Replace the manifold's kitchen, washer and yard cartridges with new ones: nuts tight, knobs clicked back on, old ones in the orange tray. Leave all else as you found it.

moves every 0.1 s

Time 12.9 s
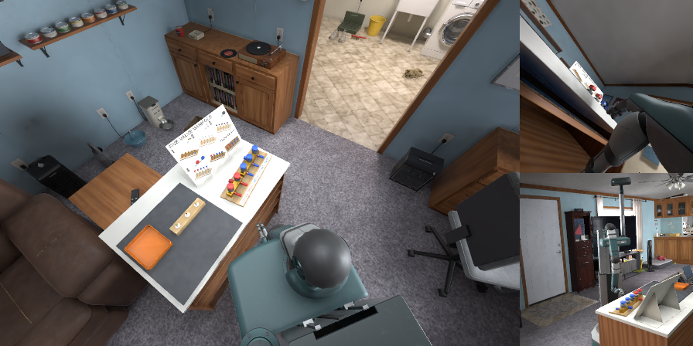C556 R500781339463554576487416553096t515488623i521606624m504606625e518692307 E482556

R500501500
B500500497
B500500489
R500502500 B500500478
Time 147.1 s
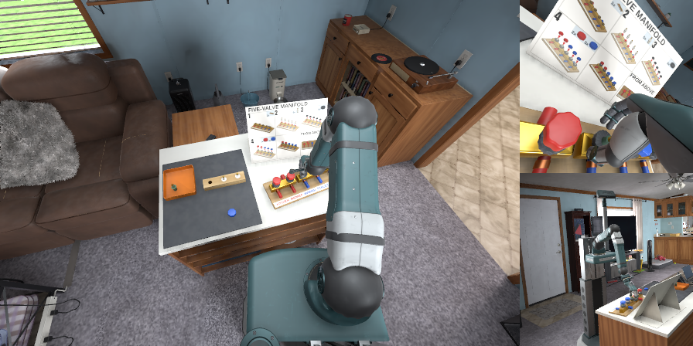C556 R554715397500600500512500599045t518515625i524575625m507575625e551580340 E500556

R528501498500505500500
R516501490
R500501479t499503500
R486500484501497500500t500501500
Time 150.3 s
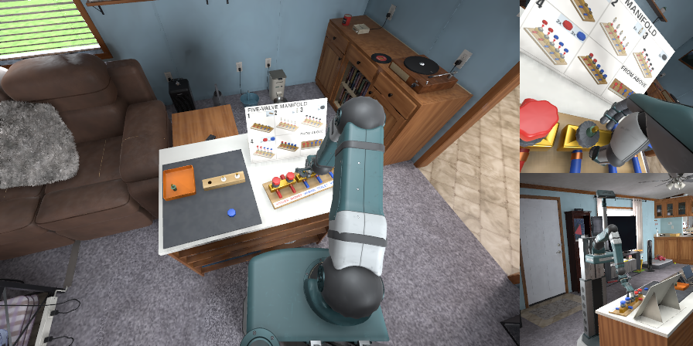C556 R560715397500600500515500599041t515519624i524575626m506575625e555580339 E500556

R500501500
hold
hold
hold
R497501487
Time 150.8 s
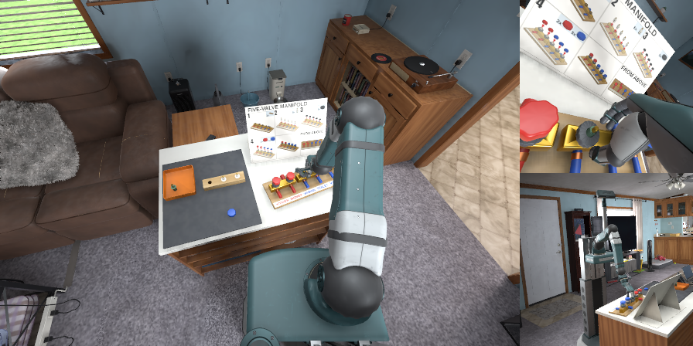C556 R560715397500600500515500599041t515519624i524575626m506575625e555580339 E500556

R494501476
R485501484501497500500
R475501497500494500500
R468502500499493500500
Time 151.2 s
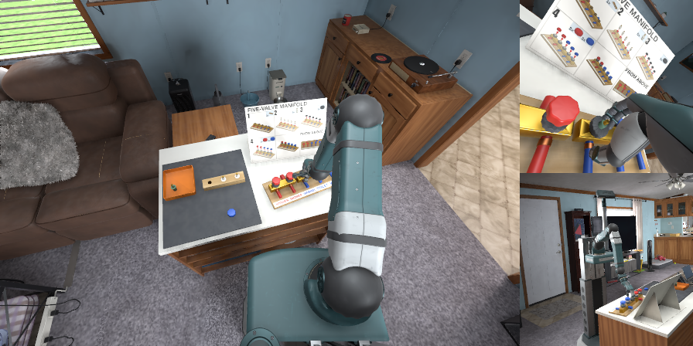C556 R554715392500600500511500599045t515519624i524581626m506576625e552578339 E500556

R468502500499493500500i500493499
R482502511m501494499
R501501523500500500500i500499500m500493499
R516501517500504501500i500501500m500498500
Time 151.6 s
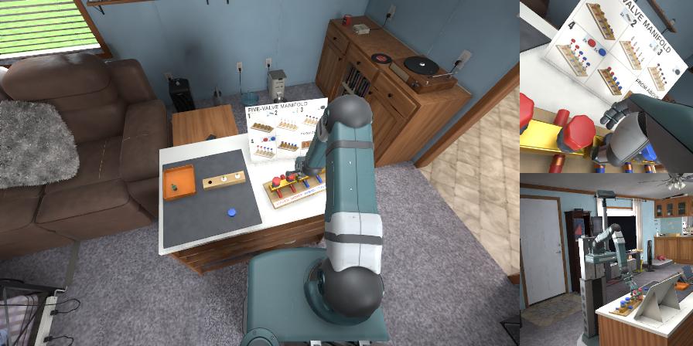C556 R548715397500600500506500600041t515519624i524574625m507575625e548580340 E500556

R524501502500506501500m500501500
R528500497501506500500m500501500
R527500498501505499500t495503500
R516501490
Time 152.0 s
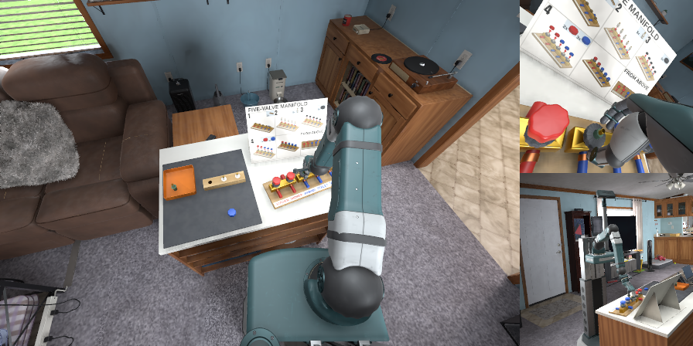C556 R558715397500600500514500599044t516516624i524575625m507575625e554580340 E500556

R501501479
R486500483500498500500t500501500
R475501496500495500500
R468503501499493500500t501500500
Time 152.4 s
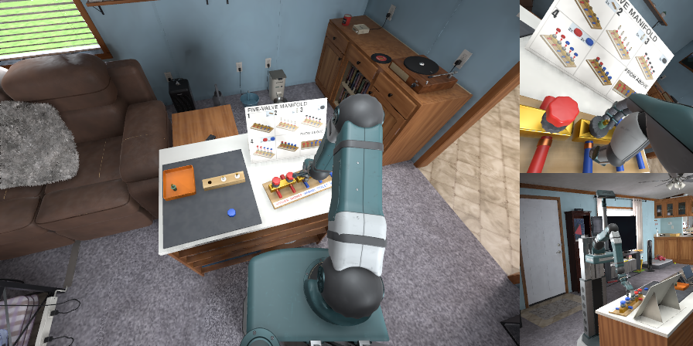C556 R554714392500600501512499599045t514519624i524581626m506576625e552578339 E500556

R468502500499493500500i500493500
R482502510
R500502522500500500500i500499500m500494499
R515501517500503500500m500498500
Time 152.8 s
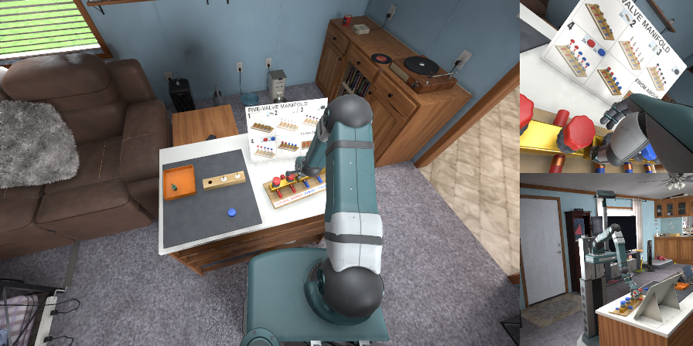C556 R548715397500600500506500600041t515519624i524574625m506575625e548579340 E500556

R524500502500505500500i500501500m500500501
R528500497500506500500t499500500m500501500
R528500498500506500500t495503500
R517501490t495505499
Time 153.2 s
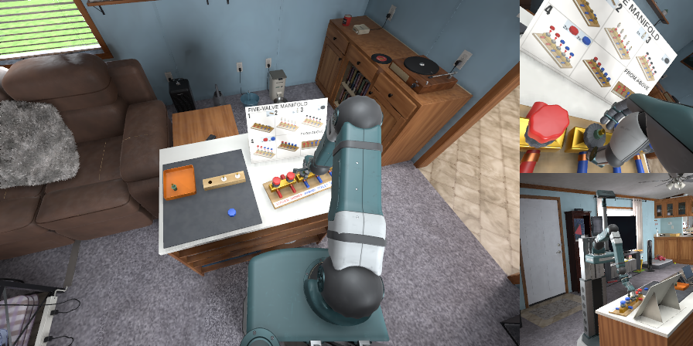C556 R558714397500600500514500599044t516516625i524575625m506575625e554580340 E500556

R501501479
R485501483501497500500t500501500
R475501496500494500500t501499500
R469502500499493500500
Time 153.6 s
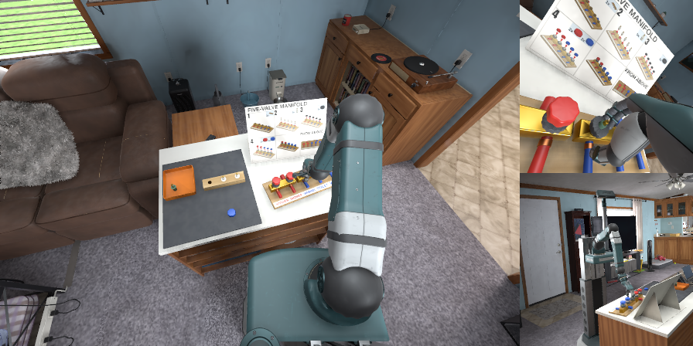C556 R554714392500600500512500599045t515519624i524581626m506577625e552578339 E500556

R468502500499493500500i500493499
R482502510m501494499
R500502522500500500500i500499500
R515501517500503500500m500498500
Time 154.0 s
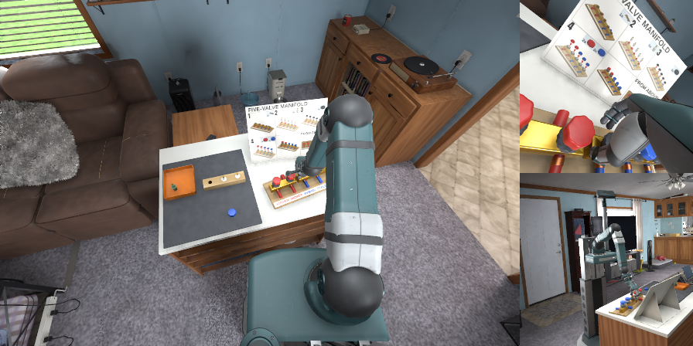C556 R548714396500600500506500600041t515518624i524574625m507575625e548579340 E500556

R524501503500505500500i500501500m500500501
R528500497501506500500m500501500
R528500498501506500500t495503500
R517501489t495505500
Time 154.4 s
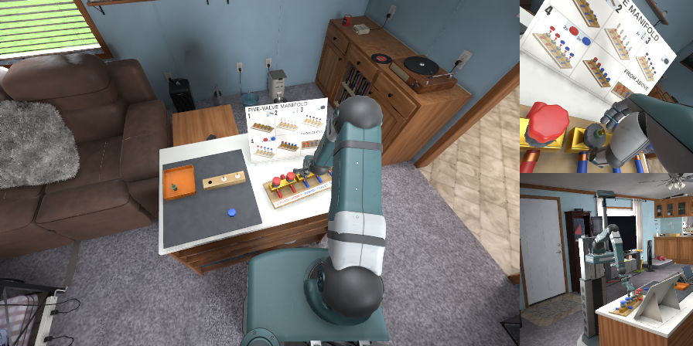C556 R558714397500600500514500599045t516516624i524575625m507575625e554579340 E500556

R501501479t498504500
R485500484500497500500t500501500
R475501497500495500500
R469503500499493500500t501499500
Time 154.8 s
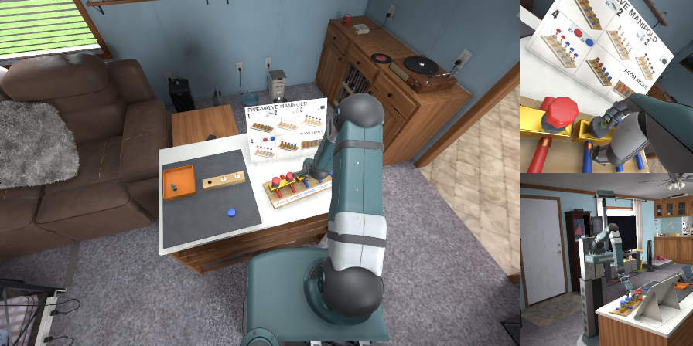C556 R554714392500600501512499599045t514519624i523581625m506577625e552578339 E500556

R468502500499493500500i501493500m500499500
R482502510i500497500m500495500
R500502522500500500500i500499500m500494500
R516501517500503500500i500501500m500498500
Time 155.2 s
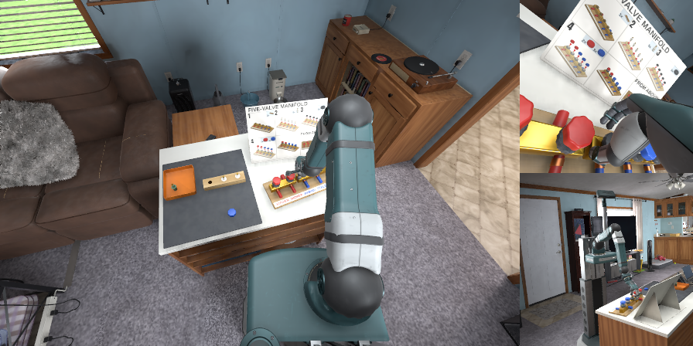C556 R548714396500600500506500600042t515518624i524574625m506575625e548579340 E500556

R524501502500505500500
R528500497500506500500m500501500
R528500501501506500500t496503499
R519501503t496505499
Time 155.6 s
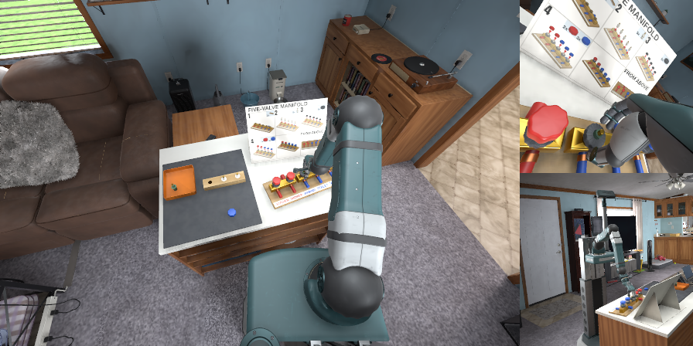C556 R558714397500600500514500599045t516515625i524575625m506575625e554579340 E500556

Rt497505499
Rt499501500
Rt501500500
hold
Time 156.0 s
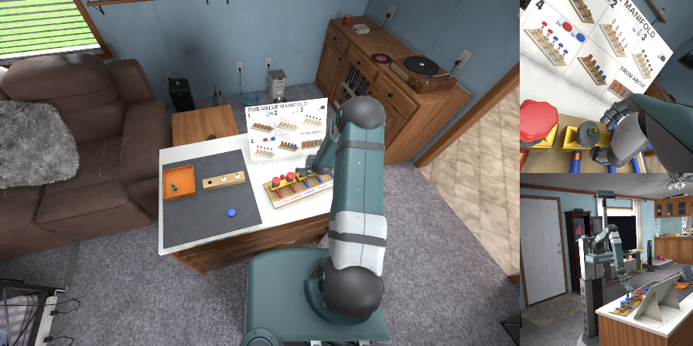C556 R560714397500600500515500599041t514519624i524575625m506575625e555580339 E500556

R500501500
hold
R499500500
hold
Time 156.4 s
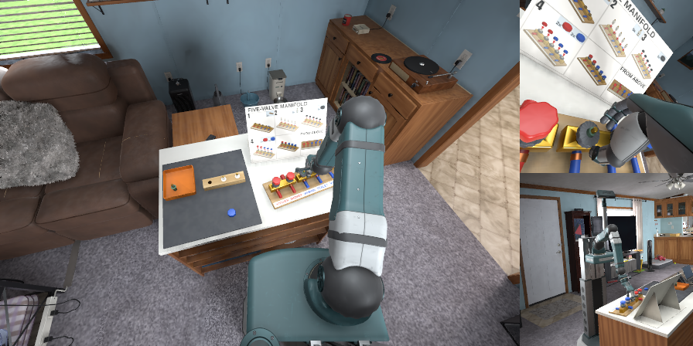C556 R560714397500600500515500599042t515519624i524575625m506575625e555579339 E500556

hold
hold
R498501487
R494501476
R484500483500497500500
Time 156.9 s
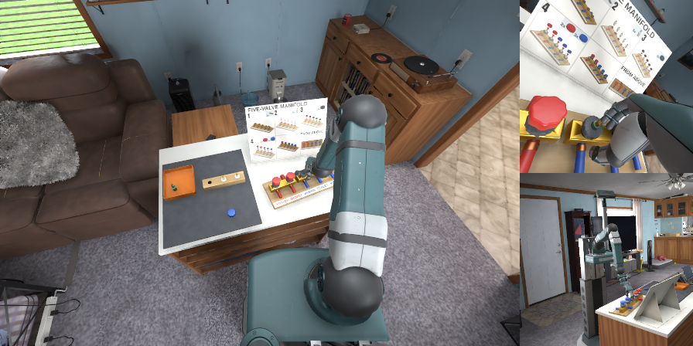C556 R559714392500600501515500599042t515519624i524575625m506575625e554578338 E500556

R475501497499494500500
R468502500499493500500i500495500
R468502500499494500500i500493500
R483502511m500495499
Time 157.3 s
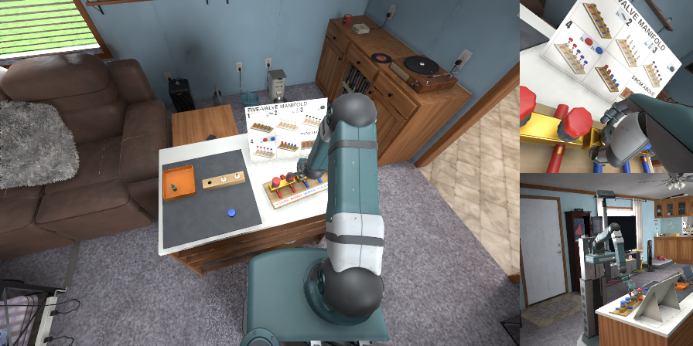C556 R548714392500600500507500600043t515519624i524575626m507579626e548577339 E500556

R501501523500500500500i500499500m500495499
R516501517500503500500i500501500m500499500
R524501502500505500500
R528500497501506500500
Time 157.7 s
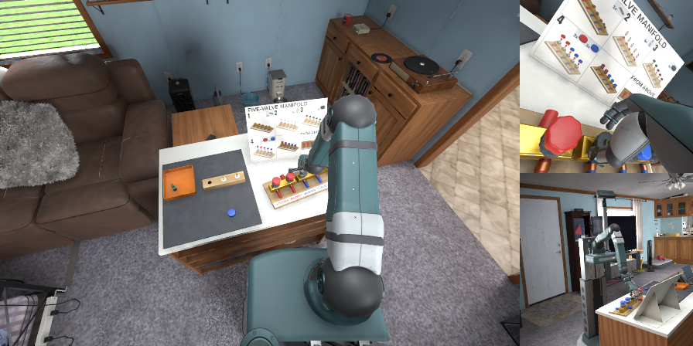C556 R553714397500600499510501600044t517516624i524575626m506575625e551579339 E500556

R527500499501506500500t498503500
R516501490t499504500
R501501478
R485500483500497500500t500501500
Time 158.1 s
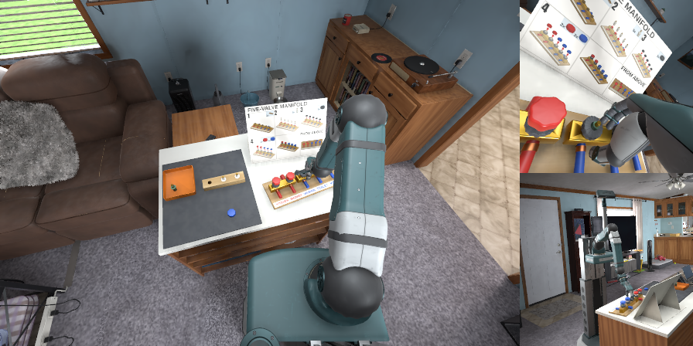C556 R559714392500600500515500599041t515519624i524575626m506575625e554578338 E500556

R475501496500494500500
R470503501499493500500t500499500
R470502501499494500500i500494499
R483501511m500495499
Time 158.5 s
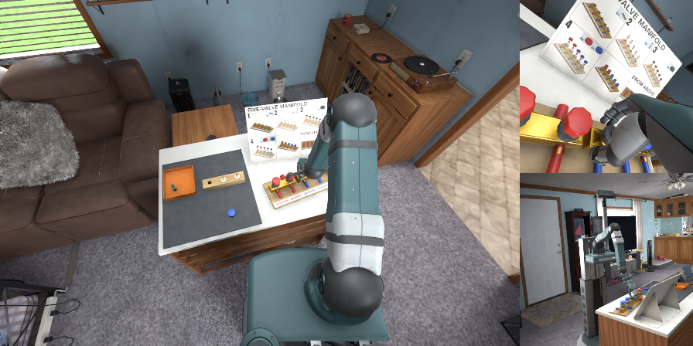C556 R548714392500600500507500600043t515518624i524576625m506578626e548577339 E500556

R501501523500500500500i500499500
R516502517500503500500i500501500
R523501502500505500500m500501500
R528500497501506500500m500501500
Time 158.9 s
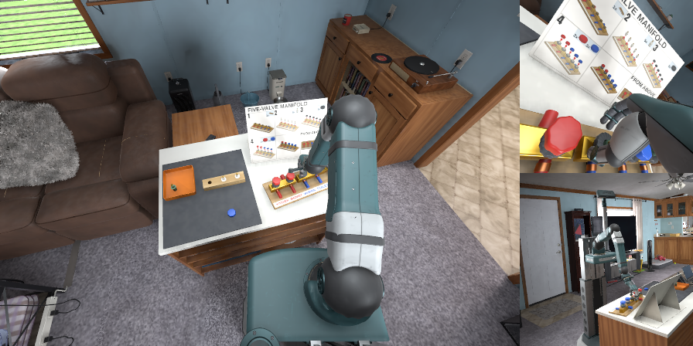C556 R552714397500600499510501600044t519516624i524575625m506575625e551579339 E500556

R528500499501506500500t496503500
R516500496t496505500
R500500489500500500500t498505500
R487500490500497499500t500501500
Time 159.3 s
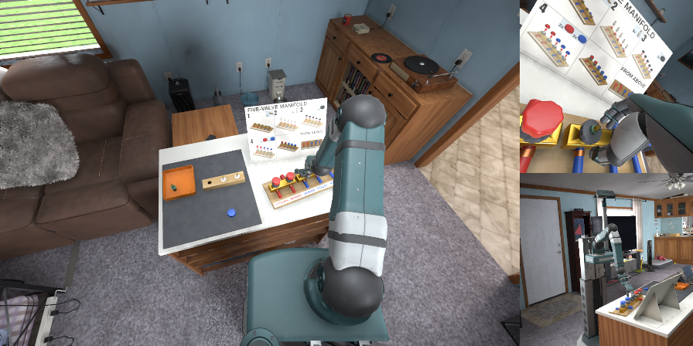C556 R558714394500600500515500599042t514519625i524575625m506576625e554578338 E500556

R483501497500496500500t501505500i500496500m500495500
R487502501t501505500
R494501501500499500500i500496500m500495500
Ri500496500m501500500
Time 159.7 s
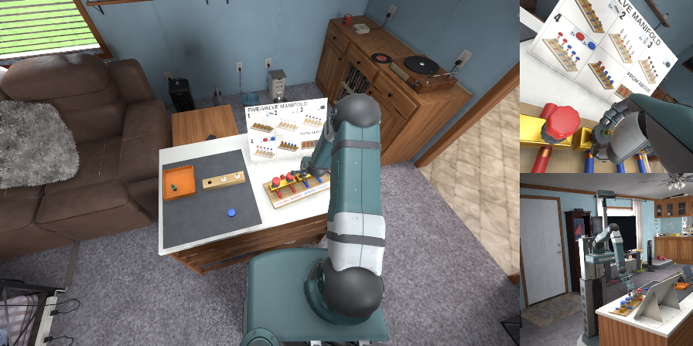C556 R554713394500600500511500599034t515523625i524572625m506572625e551578339 E500556

Rt501506499i499498500m500497499
Rt501513497i499495499m500493498
Rt501517495i499493498m499490497
R500499500t501515496m500491497
R500498500t501515496i499492498m500490497
R500498500t501515496
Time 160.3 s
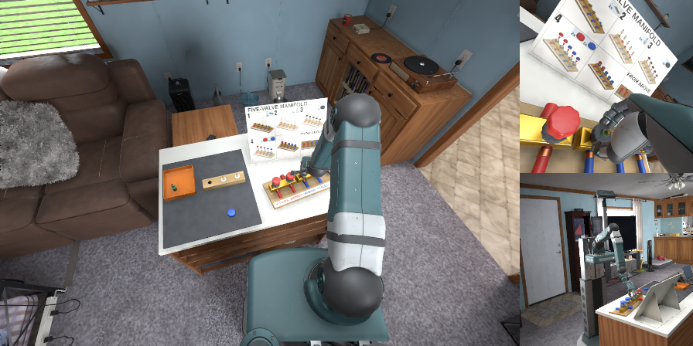C556 R553713394500600500511500599030t515526624i524571625m506572625e551578338 E500556

Rt501517495i499491498m500489496
R500498500t501519495m500488496
Rt501513497i499494499m500492498
hold
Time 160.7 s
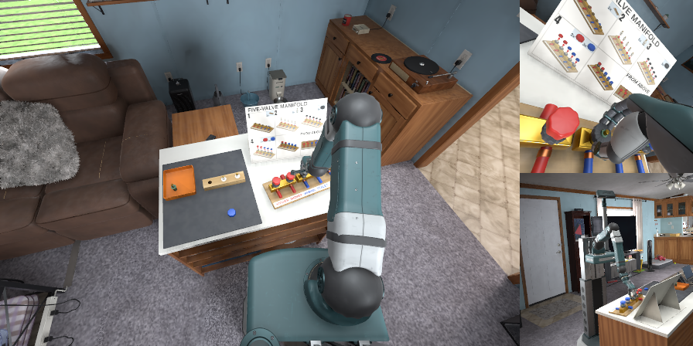C556 R554712394500600500511500599030t515526624i524570625m507571625e551577338 E500556

Rt501512497
R500499500t501510498i499495499m500493498
R500494500t500508498i499496499m500494498
R500487500t500506499i500497500m500495499
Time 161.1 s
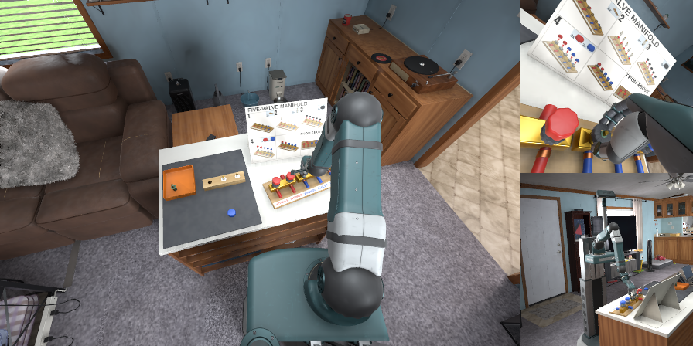C556 R554711394500600500511500599031t515525624i524571625m507571625e551576338 E500556

R500480500t500505499i500498500m500496499
R497477498
R484483490499497500500t500505499i500499500
R470492481499493500500t500504499
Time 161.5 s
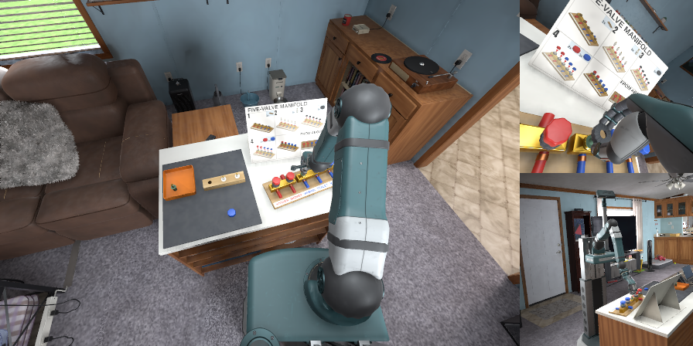C556 R551703392500600500509500600032t515524624i524571625m507571625e549568334 E500556

R460497475500491500500m500497499
R455499472500490500500
R453500471500489500500
R453500472500489500500
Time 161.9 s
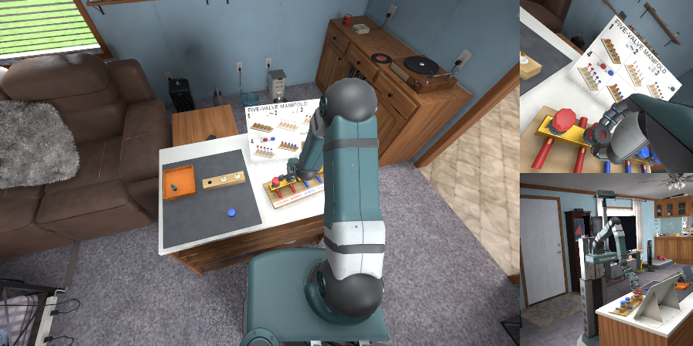C556 R533701381500600500494500600032t515524624i524571625m507571625e540564331 E500556

R452500472499488500500t500506499m500496499
R452500472499488500500
R451499472500487501500t500505499
R451500471500487501500
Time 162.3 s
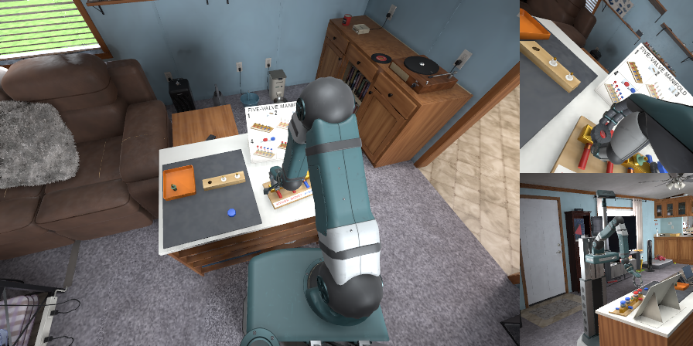C556 R514701369500600500477500597032t515524624i524571625m507571625e528562328 E500556

R452501470500486501500
R453504471499486500500
R455514474499487500500
R460526476500489501500
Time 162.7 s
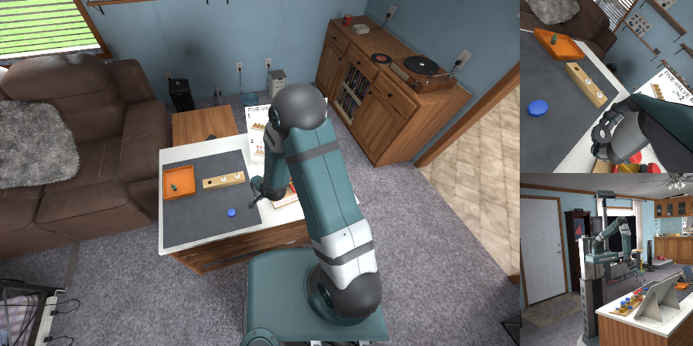C556 R495703357501600500458500591032t515524624i524571625m507571625e515563325 E500556

R468537481500491501500
R477544486500494501500
R487542492500496500500
R494534496
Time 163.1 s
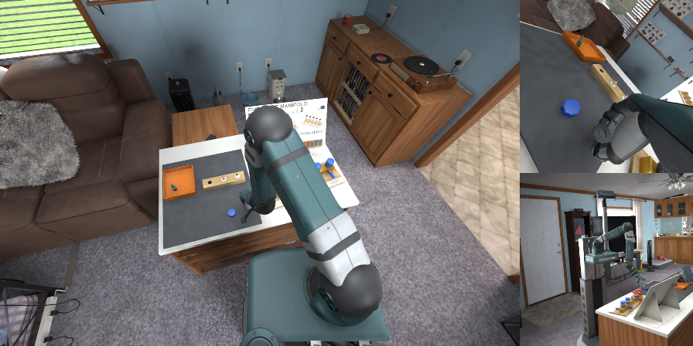C556 R486719351501600500449500586032t515524624i524571625m507571625e504579329 E500556

R497523498
R499514499t500504499m500497499
R500507500t500501500i500499500m500499500
R500503500t500499500i500501500m500501500
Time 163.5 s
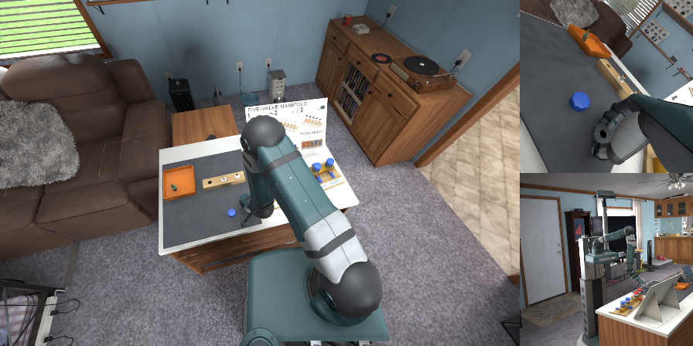C556 R485726351500600500448500586032t515524624i524571625m507571625e502586331 E500556

Rt500497500i500504500m500504500
R500501500500500500500t500496500i500505500m500505500
hold
Rm500502500
